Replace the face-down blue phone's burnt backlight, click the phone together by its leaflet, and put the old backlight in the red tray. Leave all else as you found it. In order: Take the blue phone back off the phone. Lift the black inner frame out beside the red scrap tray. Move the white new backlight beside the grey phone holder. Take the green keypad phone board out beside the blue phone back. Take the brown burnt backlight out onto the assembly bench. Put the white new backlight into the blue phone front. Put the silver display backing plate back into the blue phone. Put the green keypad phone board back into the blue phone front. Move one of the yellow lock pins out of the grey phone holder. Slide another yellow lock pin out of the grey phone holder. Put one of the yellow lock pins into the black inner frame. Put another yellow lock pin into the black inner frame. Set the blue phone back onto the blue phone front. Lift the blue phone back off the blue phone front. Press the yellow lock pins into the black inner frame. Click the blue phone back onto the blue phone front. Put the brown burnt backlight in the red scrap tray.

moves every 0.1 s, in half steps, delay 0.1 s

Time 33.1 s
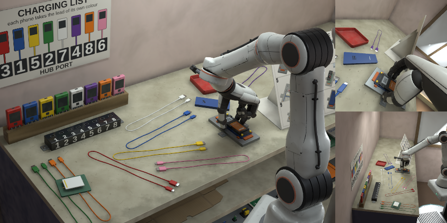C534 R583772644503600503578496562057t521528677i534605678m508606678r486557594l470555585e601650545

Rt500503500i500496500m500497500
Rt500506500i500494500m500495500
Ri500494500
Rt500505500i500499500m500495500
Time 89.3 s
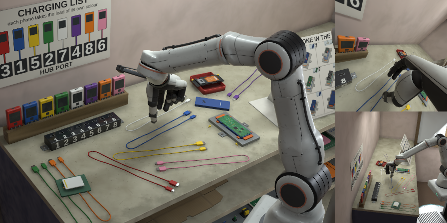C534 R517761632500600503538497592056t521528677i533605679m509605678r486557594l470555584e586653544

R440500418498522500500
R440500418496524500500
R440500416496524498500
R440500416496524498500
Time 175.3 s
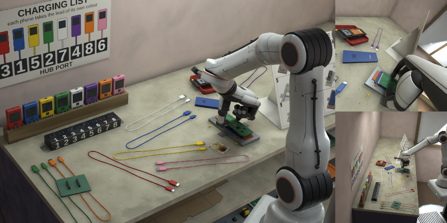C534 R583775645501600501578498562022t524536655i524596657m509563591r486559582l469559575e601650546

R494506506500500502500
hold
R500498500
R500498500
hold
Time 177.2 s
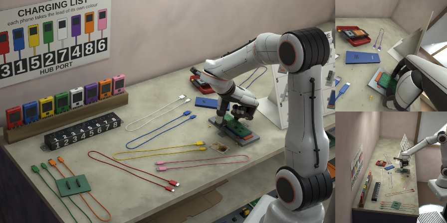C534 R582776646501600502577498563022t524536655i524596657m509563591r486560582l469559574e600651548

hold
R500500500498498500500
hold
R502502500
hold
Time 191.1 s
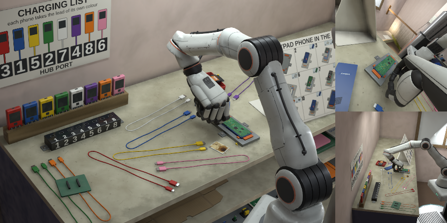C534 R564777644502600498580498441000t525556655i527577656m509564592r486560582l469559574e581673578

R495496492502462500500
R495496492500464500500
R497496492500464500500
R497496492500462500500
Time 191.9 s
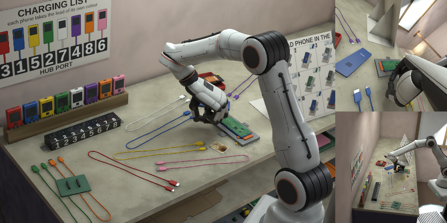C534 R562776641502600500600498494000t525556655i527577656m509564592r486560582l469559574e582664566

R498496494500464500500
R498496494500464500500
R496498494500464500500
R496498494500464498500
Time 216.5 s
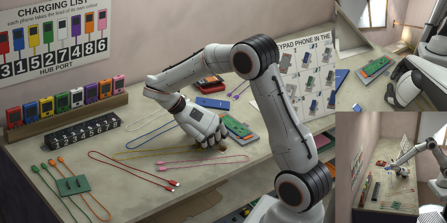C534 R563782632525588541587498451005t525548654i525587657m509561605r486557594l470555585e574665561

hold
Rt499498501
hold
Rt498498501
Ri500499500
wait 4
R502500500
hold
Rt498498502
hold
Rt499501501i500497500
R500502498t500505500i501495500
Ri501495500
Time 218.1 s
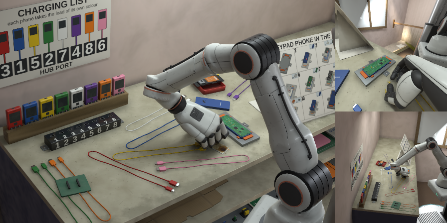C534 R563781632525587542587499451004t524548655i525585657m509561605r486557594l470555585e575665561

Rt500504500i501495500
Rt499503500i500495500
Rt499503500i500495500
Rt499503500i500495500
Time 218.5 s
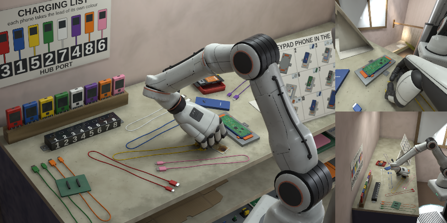C534 R563782632525587542587499451000t525553655i526579657m509561605r486557594l470555585e574665561

Rt499504500
Rt499504500
Rt500500499i501498498
Rt500501499i501497498m500501497r500501497l500501497
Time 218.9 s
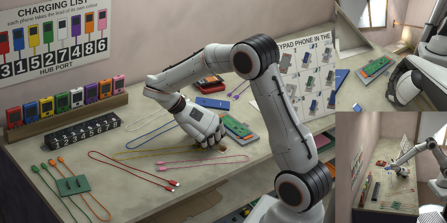C534 R563781632525587542587498451000t525555655i526576658m509561605r486557594l470555585e574665561

Rt500502499i501496498m500500496r500500496l501500496
R502500500m500500495r500500496l501501496
Rm500500496r500500496l500501497
R502498500
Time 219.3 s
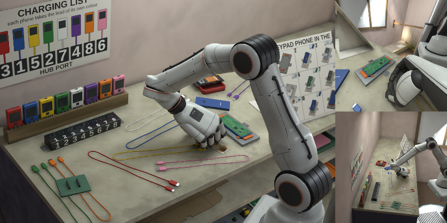C534 R563782632525587542587498451000t525554655i527575657m509562601r486557590l470556581e574665561

R502496500m500500498r500501498l500500498
R502494500
R500490500
R500488498
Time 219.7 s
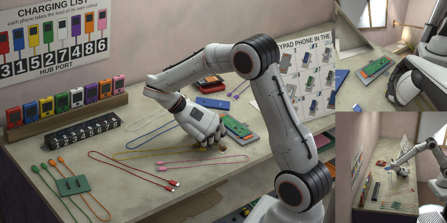C534 R563781632525588542587498451000t525554655i527575657m509562598r486558587l469557578e575664561

R502488498
hold
R502496500
hold
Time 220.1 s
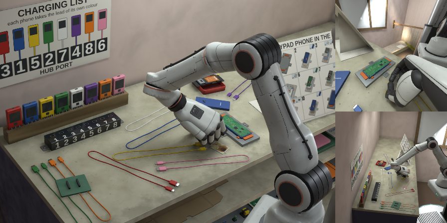C534 R563779632525588542587498451000t525554655i527575657m509562598r486558587l469557578e575664560

hold
hold
R504494504491506509500
R507490510479512518500
R511488513475514520500
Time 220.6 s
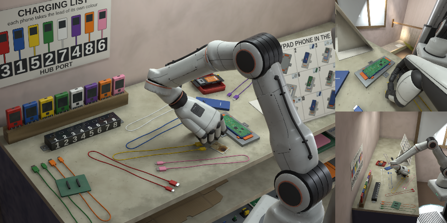C534 R563778632522590536586499449000t525554655i527575657m509562598r486558587l469557578e576664561

R511490511475514520500
R511490509475514520500
R511490511475512520500
R511492511475512520500
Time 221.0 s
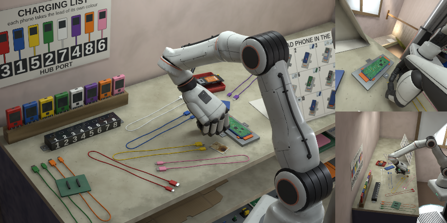C534 R565777634511598516580501440000t525554655i527575657m509562598r486558587l469557578e581664566

R513494511475514520500
R513496511476512522500
R513498511478512524500
R513498511478512524500
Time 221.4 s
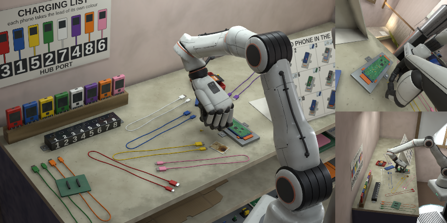C534 R567776635496600496573501432000t525554655i527575657m509562598r486558587l469557578e585667573

R511498511480512524500
R513502511480512524500
R513502509478512524500
R513502509480510524500
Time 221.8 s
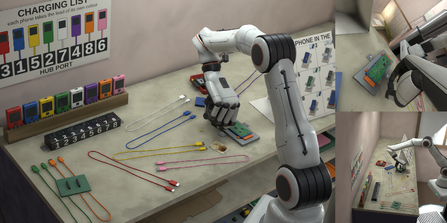C534 R568776637478596481567501425000t525554655i527575657m509562598r486558587l469557578e590671581

R513502509482510521500
R506502506489506513500
R502500502496502506500
hold
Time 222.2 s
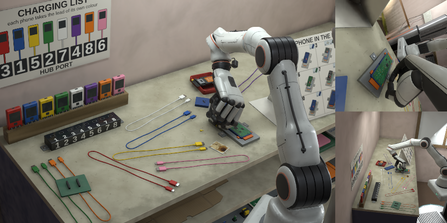C534 R569776638464589472562500422000t525554655i527575657m509562598r486558587l469557578e595677588

hold
hold
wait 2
R502498496
hold
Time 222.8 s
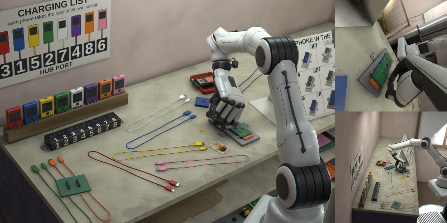C534 R569776638464589472562501422000t525554655i527575657m509562598r486558587l469557578e595677588

R502498496
hold
hold
R504502500
R506504502
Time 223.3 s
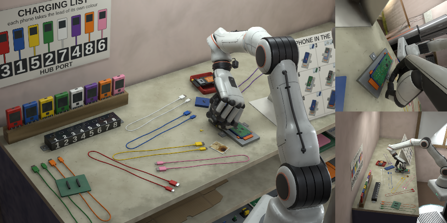C534 R569776638464589472562501422000t525554655i527575657m509562598r486558587l469557578e595676587

R506502502
R504500502
R504498500
R504498500
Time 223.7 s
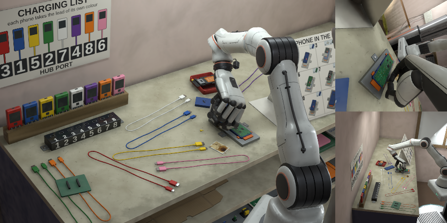C534 R570777639464589472562500422000t525554655i527575657m509562598r486558587l469557578e595677588

R504498502
hold
R502498500
R502498500
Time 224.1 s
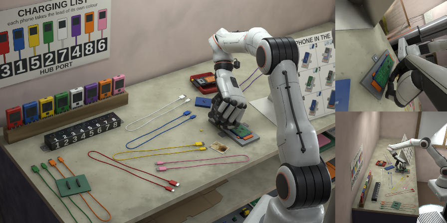C534 R571777639464589472562500422000t525554655i527575657m509562598r486558587l469557578e595677588

R504498500
hold
hold
hold
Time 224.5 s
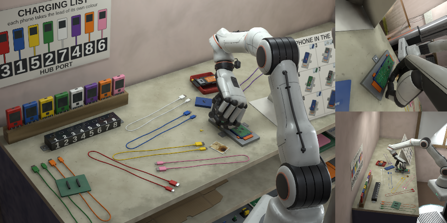C534 R572777640464589472562501422000t525554655i527575657m509562598r486558587l469557578e596677589

hold
hold
hold
R498498496
R496498494
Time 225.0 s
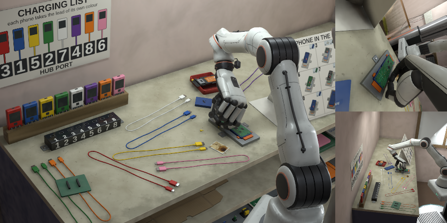C534 R572777640464589472562501422000t525554655i527575657m509562598r486558587l469557578e596677589

R496496494
R496494494
hold
R498496496
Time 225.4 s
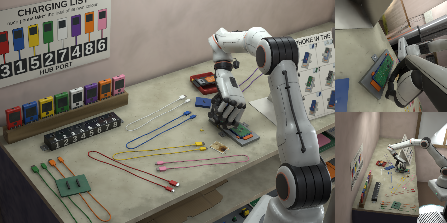C534 R570777639464589472562501422000t525554655i527575657m509562598r486558587l469557578e595677588

hold
hold
R502498498
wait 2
R496486498504494494500
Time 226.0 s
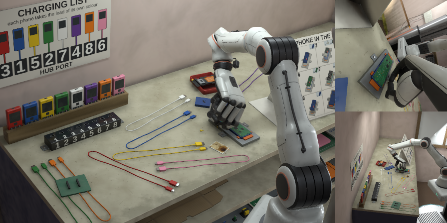C534 R570776639464589472562501422000t525554655i527575657m509562598r486558587l469557578e595677588

R490474499509488489500
R486468503513480487500
R486472507513474489500
R489480511512470493500
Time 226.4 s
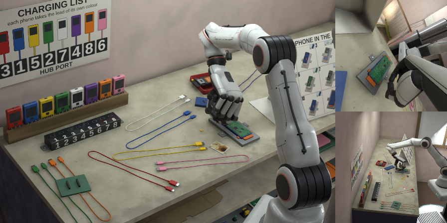C534 R569772640474593475571501429000t525554655i527575657m509562598r486558587l469557578e592674585

R493490511508466495500
R493494511508464497500
R493494513508464499500
R495494514508466499500
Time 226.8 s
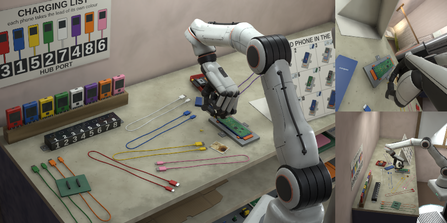C534 R567770643482595475586503450000t525554655i527575657m509562598r486558587l469557578e588673582

R495496514508466499500
R495498514510466499500
R493496515510464499500
R495496512508466497500
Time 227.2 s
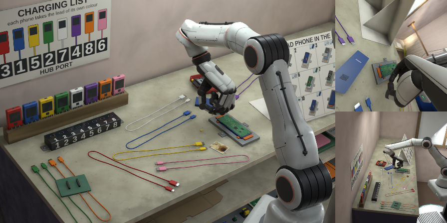C534 R566769646489597477597505475000t525554655i527575657m509562598r486558587l469557578e585671578

R495496514508464499500
R495498514510466499500
R495494512510466499500
R495494512510466499500
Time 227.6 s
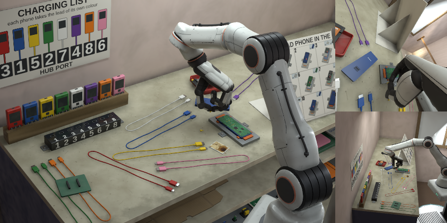C534 R565769650496598480600505502000t525554655i527575657m509562598r486558587l469557578e584668574

R495496514510466499500
R495496512508464499500
R495496512508466499500
R497496512510466501500
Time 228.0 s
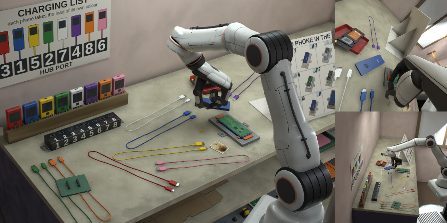C534 R564768654501599485596503529000t525554655i527575657m509562598r486558587l469557578e584664569

R497496514510466501500
R495496516508466499500
R494496523506466496500
R493496535502466494500
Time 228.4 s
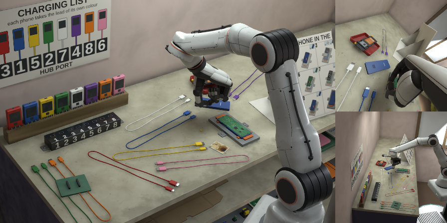C534 R563768658505599491584500554000t525554655i527575657m509562598r486558587l469557578e586661564

R491496545497468492500
R492498549495468490500
R491500547495466488500
R491498547495466488500
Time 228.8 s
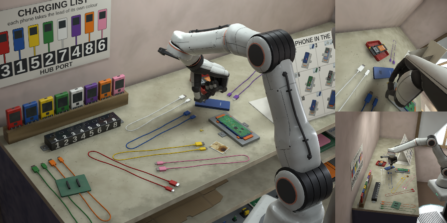C534 R561768668515598490568497573000t525554655i527575657m509562598r486558587l469557578e585663566

R492498549495466490500
R492498549495466490500
R491498547495466490500
R491498547497466490500
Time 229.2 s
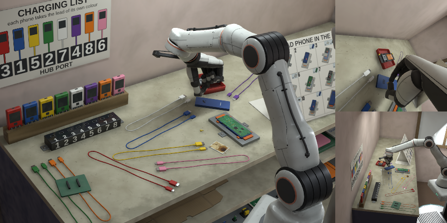C534 R559768679526596490546497589000t525554655i527575657m509562598r486558587l469557578e583667571

R491498547497468492500
R491498547495466492500
R491498547495466490500
R493500545497466490500
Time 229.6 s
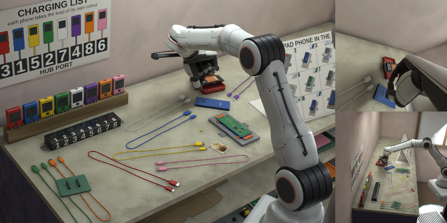C534 R557768690536593493522498598000t525554655i527575657m509562598r486558587l469557578e582671576

R495502540497468490500
R498504532503470486500
R500508524509474483500
R501512516513476481500
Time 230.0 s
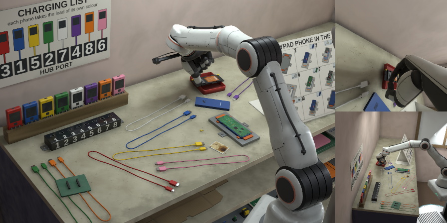C534 R557768699547588502498499600000t525554655i527575657m509562598r486558587l469557578e581674579

R503510512511480483500
R502504504507488491500
R502500500504496498500
hold
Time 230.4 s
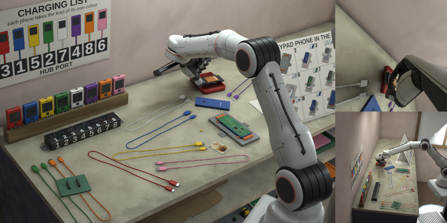C534 R557770701554583513486493599000t525554655i527575657m509562598r486558587l469557578e580675579

hold
hold
R500500500
R498502502
R498504502
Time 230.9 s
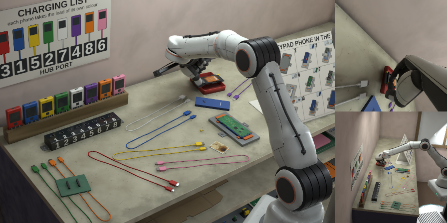C534 R557770702554583514486493599000t525554655i527575657m509562598r486558587l469557578e580675579

R498504500
hold
hold
hold
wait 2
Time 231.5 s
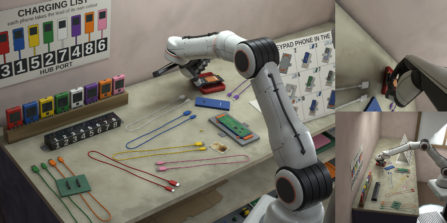C534 R557771702554583514486493599000t525554655i527575657m509562598r486558587l469557578e580676580

hold
hold
hold
R498500498
R496502498
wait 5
R502498500
hold
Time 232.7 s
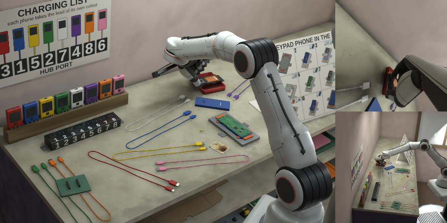C534 R556772702554583513486493599000t525554655i527575657m509562598r486558587l469557578e579676580

hold
hold
R502498500
R504500500
hold
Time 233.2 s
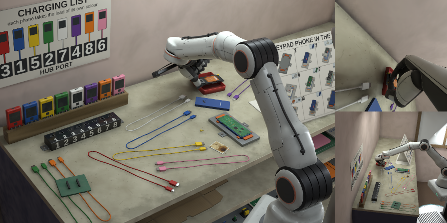C534 R556772703554583514486493599000t525554655i527575657m509562598r486558587l469557578e579676580

hold
hold
hold
hold
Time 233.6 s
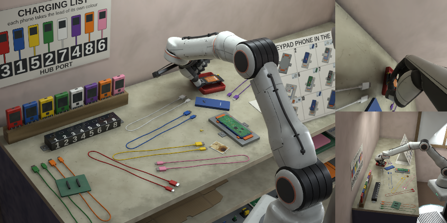C534 R557772703554583514486493599000t525554655i527575657m509562598r486558587l469557578e579676580

hold
hold
R502500498
hold
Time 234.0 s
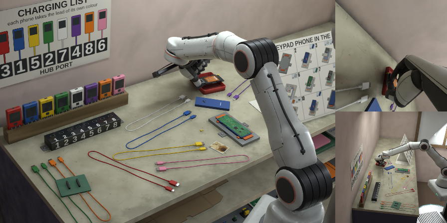C534 R557772703554583514486493599000t525554655i527575657m509562598r486558587l469557578e579676580

hold
hold
hold
hold
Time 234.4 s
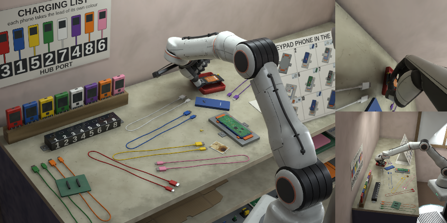C534 R557772703554583514486493599000t524554655i527575657m509562598r486558587l469557578e579676580

hold
hold
hold
hold
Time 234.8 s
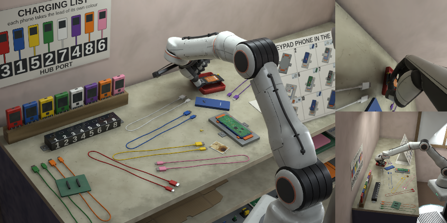C534 R557772703554583514486493599000t524554655i527575657m509562598r486558587l469557578e579676580

hold
hold
hold
hold
